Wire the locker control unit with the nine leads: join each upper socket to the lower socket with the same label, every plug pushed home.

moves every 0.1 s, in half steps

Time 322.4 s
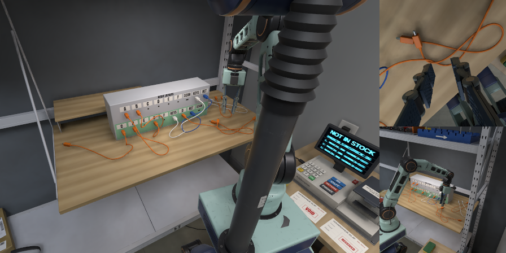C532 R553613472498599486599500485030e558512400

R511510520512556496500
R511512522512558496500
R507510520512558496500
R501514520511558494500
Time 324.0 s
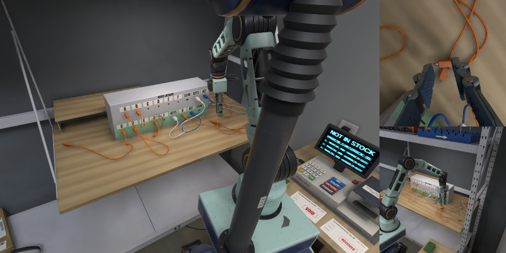C532 R543622481514599501508500400030e543514402

hold
R516488493
R530478489498494499500
R533478487500478496500
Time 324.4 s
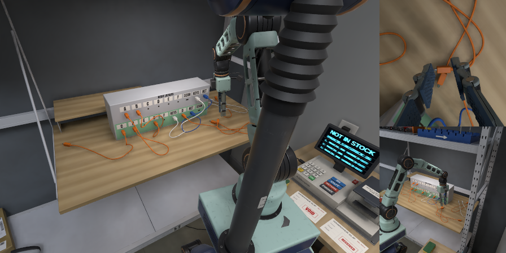C532 R547619479515599501512499401030e544513400

R525484491500462494500
R519488490503448493500
R514492493507442494500
R506494491509440493500
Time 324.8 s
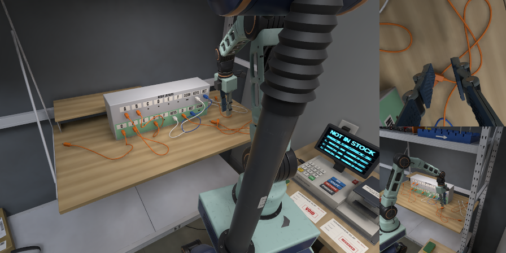C532 R551617477517598511549501413030e548509393

R497498492510440491500
R488500493513442490500
R484502496515442489500
R482504497518442488500
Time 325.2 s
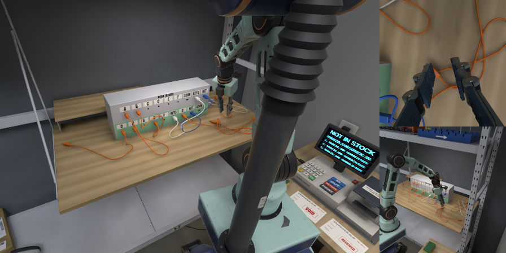C532 R549617476517595526579503439030e550505383

R481506499518444488500
R481504499515448491500
R484504498511456494500
R482506497507470494500
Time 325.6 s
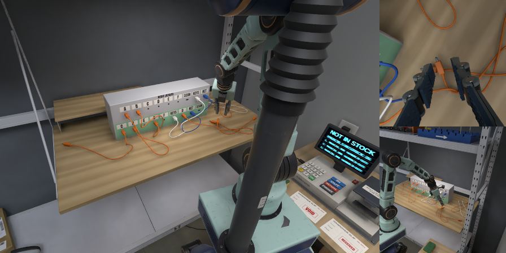C532 R545618476510590543597501476030e552503377

R480508496503482497500
R486506498
R496502500500498500500
hold
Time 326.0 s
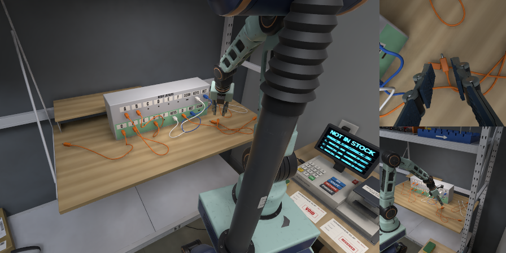C532 R542619475508589545598500482030e552503376

hold
R500520504502498501494
R501540509
R501550509500498500500
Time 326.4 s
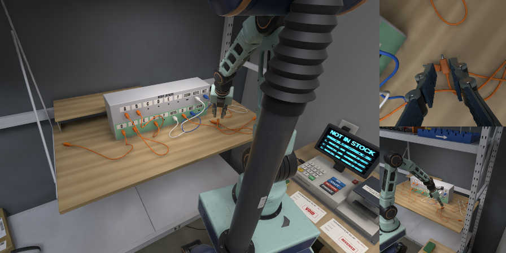C532 R542623477508589545598500483024e551504379

R500546504
R500534500
R501522498
R500514500
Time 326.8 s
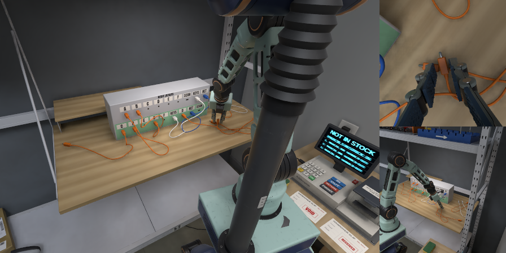C532 R542631477508589545599500483024e548506385

R502510501
hold
hold
hold
R500500500500500500476
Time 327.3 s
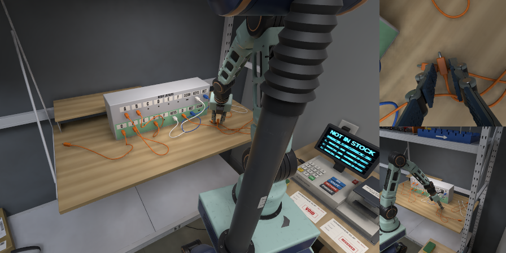C532 R542632477508589545599500483024e548506386

hold
hold
hold
hold
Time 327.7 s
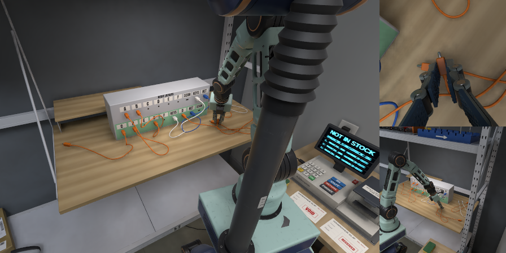C532 R542632477508589545599500483012e548506386

hold
hold
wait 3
Re490500498
hold
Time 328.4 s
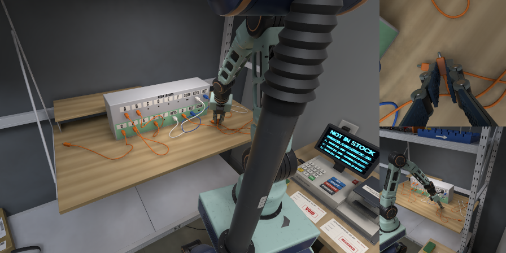C532 R542632477508589545599500483012e547506386

R498498499e485500494
R502490494e493496484
R501478487e506492474
R496466477500496500500
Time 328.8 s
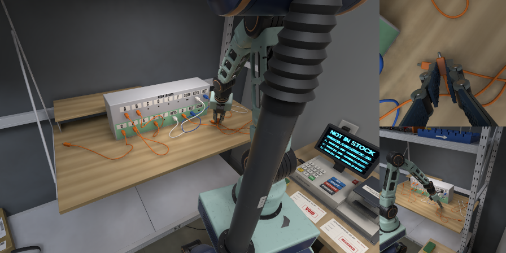C532 R542630476508589545599500483012e546505383

R490460466498488499500
R484462459496480500500
R477472456496472500500
R469480455496468500500
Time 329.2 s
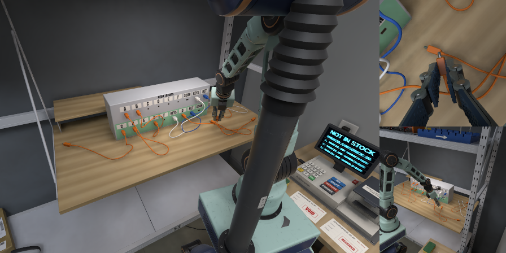C532 R539622468501590544600500497012e553502372

R461484452494466500500
R456488454494464500500
R454492458494464500500
R453494462494464500500
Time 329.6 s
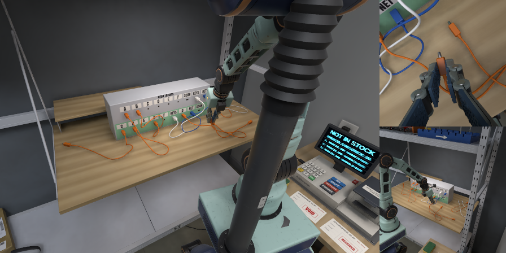C532 R530619458491591540597500523012e556501364

R450494465494464500500
R445498465496464499500
R436498466496466499500
R422504469496478500500
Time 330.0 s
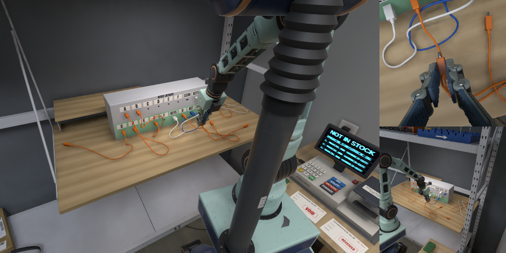C532 R517619450482593533588500548012e556501362

R406510475497488501500
R398516491
R398520507
R412522521
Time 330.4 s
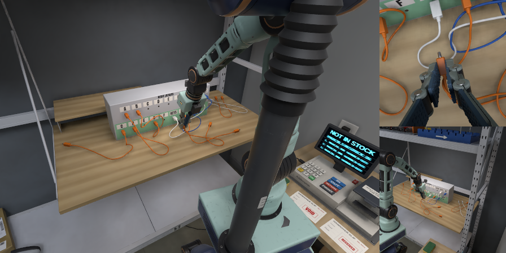C532 R496622449481593531585500552012e549502370

R423522530
R445516530
R466510525
R483504515
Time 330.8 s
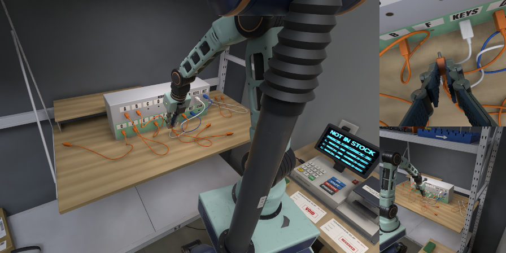C532 R484626455481593531585500552012e540506379

hold
hold
hold
R491500516499500497500
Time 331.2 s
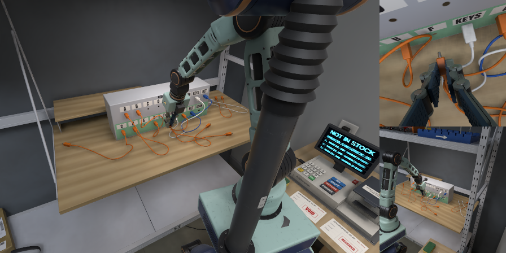C532 R483626455480593531585501553012e540506380

R484498530497498497500
R484498530
R490498520
R492498514
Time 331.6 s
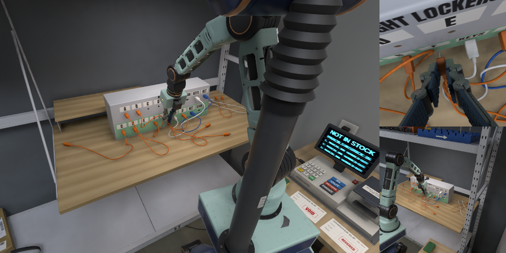C532 R480625461481594529585500553012e537508384

R493500512
R493500512
R493502512
hold
